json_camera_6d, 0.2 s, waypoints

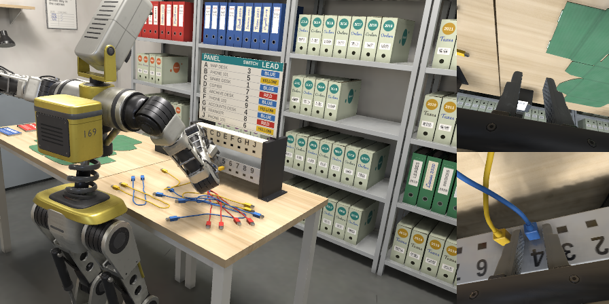R -61 52 1689, 36 62 70, -76 -24 60, 26. L -575 -99 1736, 27 73 63, -76 -24 60, 29. Base. Camera 647, 7 -95 -30
{"right": {"position": [-0.061, 0.052, 1.689], "rotation": [-0.543, 0.749, -0.379, -0.759, -0.245, 0.604], "gripper": 0.026}, "left": {"position": [-0.575, -0.099, 1.736], "rotation": [-0.593, 0.637, -0.492, -0.760, -0.242, 0.603], "gripper": 0.029}, "base": [0.000, 0.000, 0.000]}

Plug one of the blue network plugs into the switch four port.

{"right": {"position": [-0.062, 0.052, 1.689], "rotation": [-0.541, 0.750, -0.380, -0.761, -0.245, 0.600], "gripper": 0.026}, "left": {"position": [-0.575, -0.099, 1.736], "rotation": [-0.593, 0.637, -0.492, -0.760, -0.242, 0.603], "gripper": 0.029}, "base": [0.000, 0.000, 0.000]}
